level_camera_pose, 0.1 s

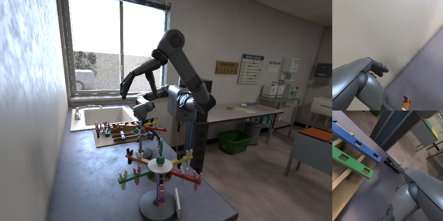R -98 512 981, -19 95 -24, 89 27 36, 89, tips 17 -13 122, 34 146 93, 6 40 65, -13 38 59. L -88 121 601, 0 100 0, 97 0 25, 96, tips 17 13 122, 29 -106 123, 6 -107 125, -18 -107 121. Base. Camera 535, 2 28 96, 100 -6 0
R476628495481595476589527536089t500500500i500500500m500500500r500500500 L478530400500600500597500525096t500500500i500500500m500500500r500500500 B500500500

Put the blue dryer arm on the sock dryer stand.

R476627495481595476589527536088i499498503
